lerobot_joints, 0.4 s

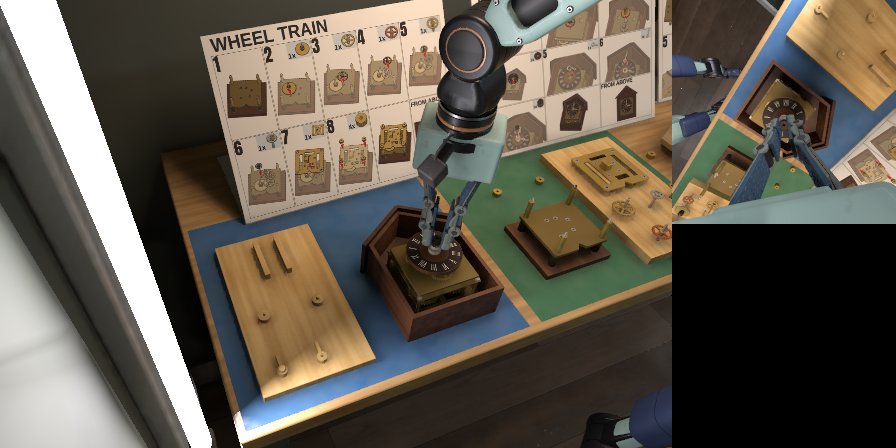R joints -12 29 -17 112 13 41 66, 483 -16 980, 0 0 -100, 98 20 0, 12. Torso joints 430. Camera 380 502 1511, 31 -63 -72, -89 -46 2
{"j1.pos": -12.4, "j2.pos": 29.2, "j3.pos": -17.5, "j4.pos": 111.8, "j5.pos": 12.8, "j6.pos": 40.6, "j7.pos": 65.6, "grip.pos": 9, "t1.pos": 430.0}

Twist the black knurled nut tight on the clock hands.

{"j1.pos": -22.9, "j2.pos": 31.1, "j3.pos": -30.5, "j4.pos": 112.4, "j5.pos": 22.7, "j6.pos": 41.7, "j7.pos": 110.3, "grip.pos": 0, "t1.pos": 430.0}
